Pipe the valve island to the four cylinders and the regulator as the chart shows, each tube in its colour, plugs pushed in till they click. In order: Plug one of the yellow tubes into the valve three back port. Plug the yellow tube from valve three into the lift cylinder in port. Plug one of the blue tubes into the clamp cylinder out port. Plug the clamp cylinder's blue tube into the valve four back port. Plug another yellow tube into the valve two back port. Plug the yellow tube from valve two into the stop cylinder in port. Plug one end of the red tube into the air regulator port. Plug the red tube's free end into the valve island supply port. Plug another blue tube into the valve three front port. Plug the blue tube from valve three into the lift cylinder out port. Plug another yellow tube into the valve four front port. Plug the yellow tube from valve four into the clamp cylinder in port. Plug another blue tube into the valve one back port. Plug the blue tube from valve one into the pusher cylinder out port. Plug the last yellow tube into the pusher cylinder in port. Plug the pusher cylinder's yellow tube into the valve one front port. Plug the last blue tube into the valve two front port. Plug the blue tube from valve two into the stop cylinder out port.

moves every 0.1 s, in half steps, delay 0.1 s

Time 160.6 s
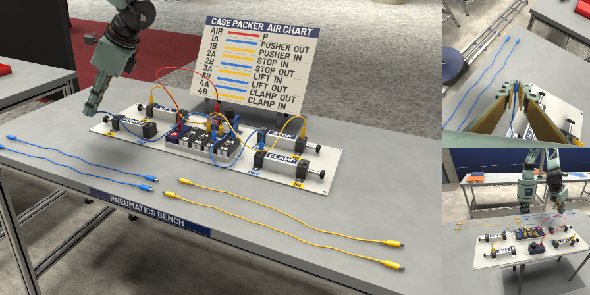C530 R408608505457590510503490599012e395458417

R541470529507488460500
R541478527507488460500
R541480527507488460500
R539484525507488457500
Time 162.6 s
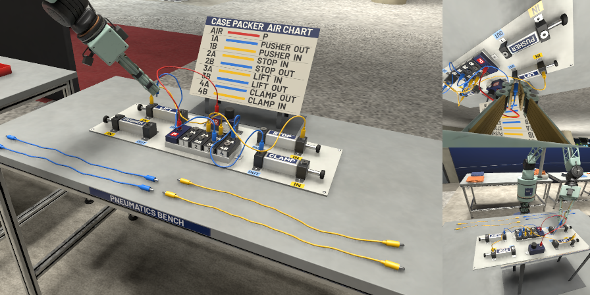C530 R449605531557575534450499587012e373457427

R551544530504498490500
R547542529
R541534524
R533528520
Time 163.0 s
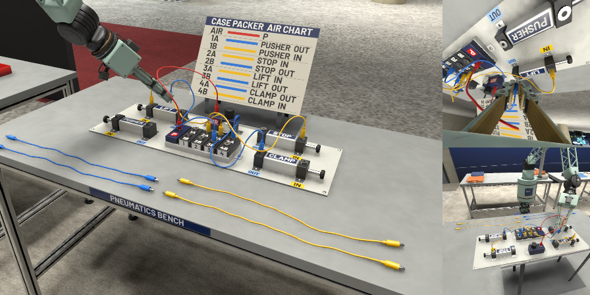C530 R459613537561571536449501586012e378468432

R529524516
R522518512
R519516509
R512508505
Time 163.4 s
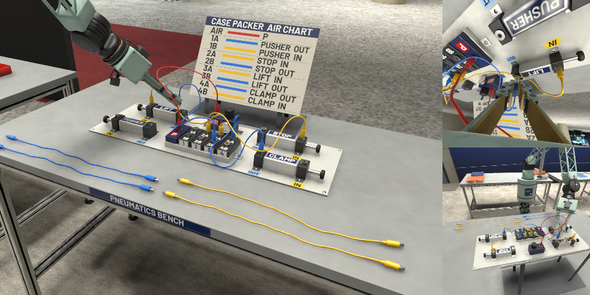C530 R465618540561571536449500586012e382473434

hold
hold
hold
hold
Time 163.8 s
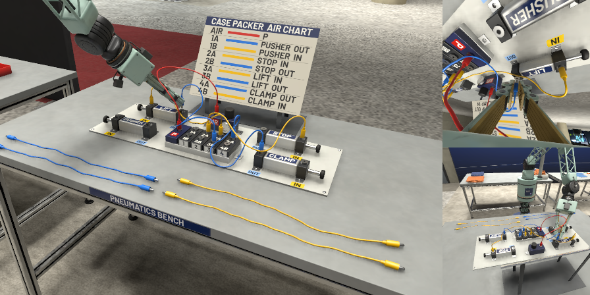C530 R466618541561570537449500586012e382473434

hold
hold
R500502500
R500504500
R500508500
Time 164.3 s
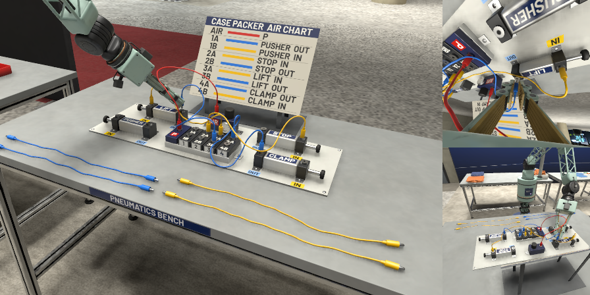C530 R466619541561570536449500586012e382474435

R500510500
R500512500
R500512500
R500512500
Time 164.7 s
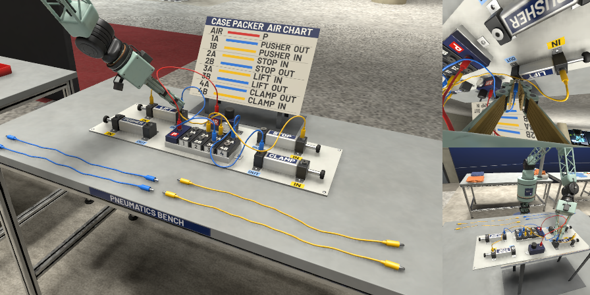C530 R466621541561570536449500586012e382475435

R500514500
R500516500
R500518500
R500522500
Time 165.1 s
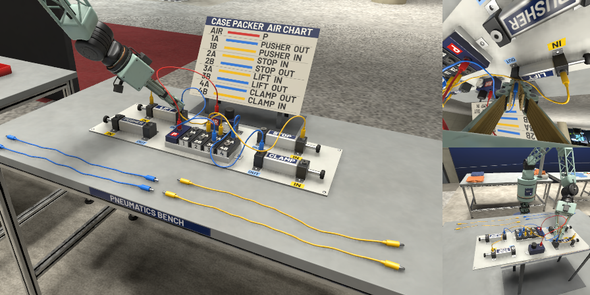C530 R466622541562570537449500586012e382476436

R499524499
R499522499
hold
hold
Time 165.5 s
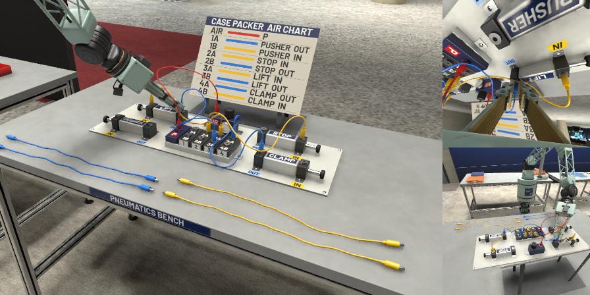C530 R466623541562569537449500586012e382477437

R500508500
R500498500
R501496499
hold
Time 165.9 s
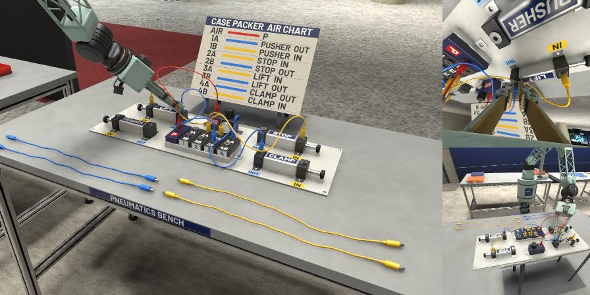C530 R466623541560572535449501586012e383477436

hold
R500498500500500500510
R500500500497502503509
R500500500
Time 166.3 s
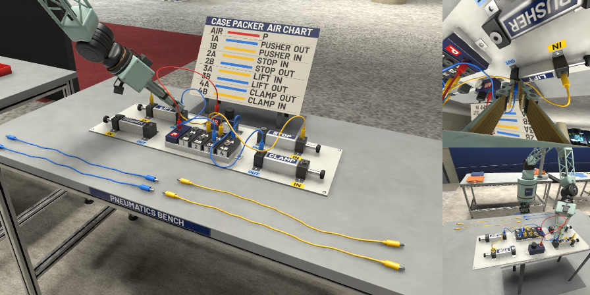C530 R466623541561571536449500586018e383477436

hold
hold
hold
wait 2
R490488493
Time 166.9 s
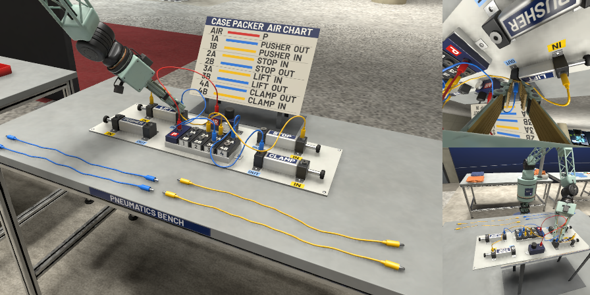C530 R466623541561571536449500586021e383477436

R477474487
R464456477
R458452472497502500500
R456444465492506503500
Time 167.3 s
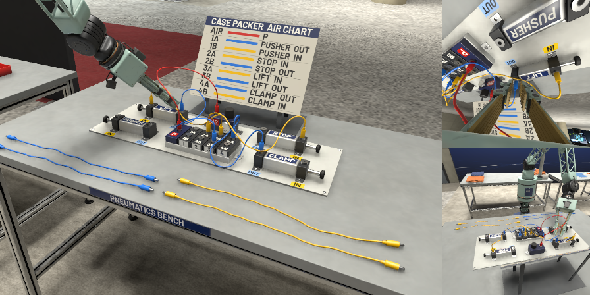C530 R459615536561570537449500586021e378467432

R457442458485510508500
R473452437481516512500
R492462420479522514500
R517482410477524517500
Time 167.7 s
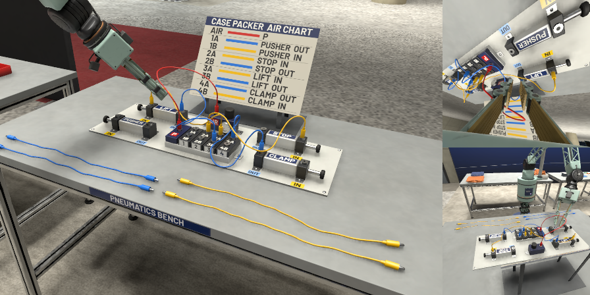C530 R453604523559577523457506590021e373456426

R535500412477528519500
R546512417481530523500
R545512422485530525500
R546510426488530525500
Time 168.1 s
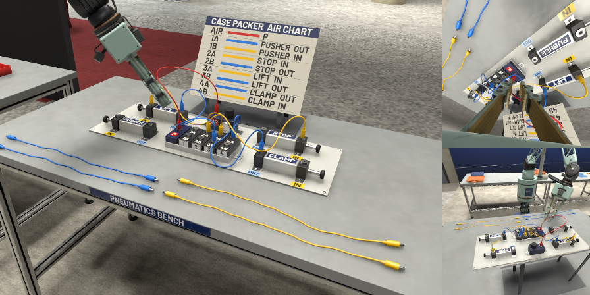C530 R462605505549587502474512596021e382455421

R544510432493530526500
R541510437498528528500
R539506440501526531500
R537508445503524532500
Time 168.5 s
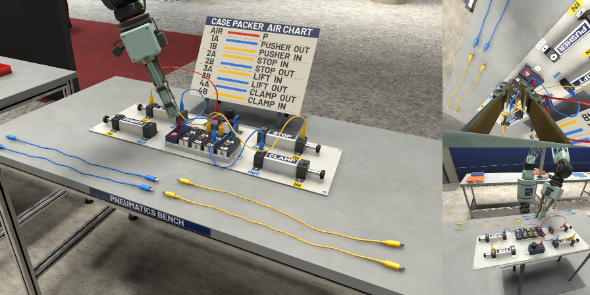C530 R470606491531595493492510599021e394457416

R537508447506522532500
R537506447507520534500
R536504449509520535500
R536506452510518534500
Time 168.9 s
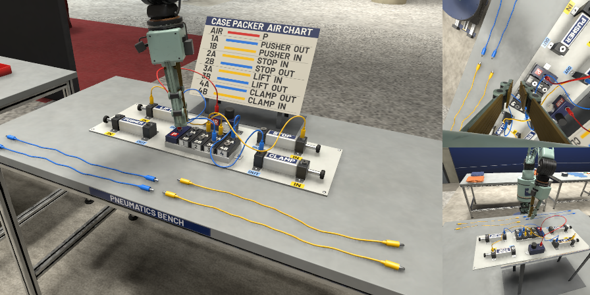C530 R478607480507600494506506600021e409459408

R536506452511516535500
R535506450511516535500
R535508450511516538500
R535506453513516536500
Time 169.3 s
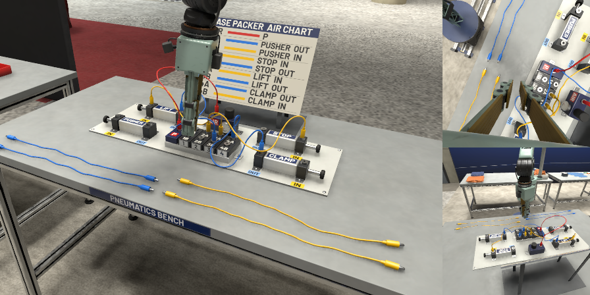C530 R485608469483599502517501598021e426465398

R536508452513514536500
R535512448511514538500
R536516449511514538500
R535522448514512538500
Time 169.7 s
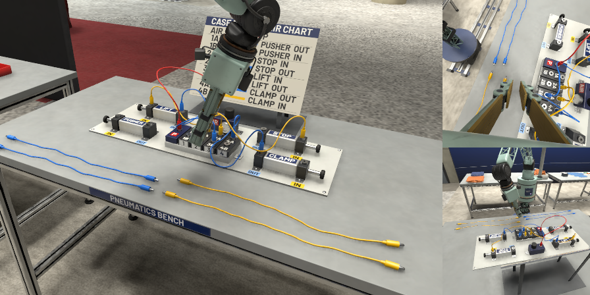C530 R492611459460591512528499596021e443476388

R532528448514512538500
R529536451513510536500
R524544457510510534500
R516544468508508527500
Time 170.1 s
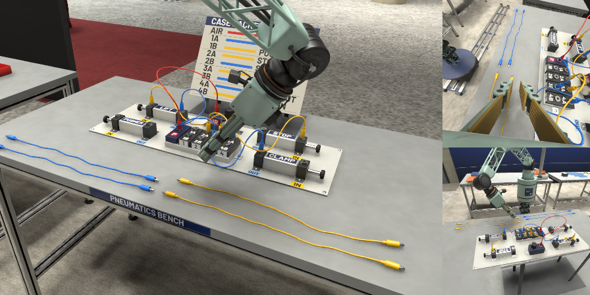C530 R498617448441577522535500594021e458494379

R509542478506506520500
R502534486
R500528489502500504500
R500514494
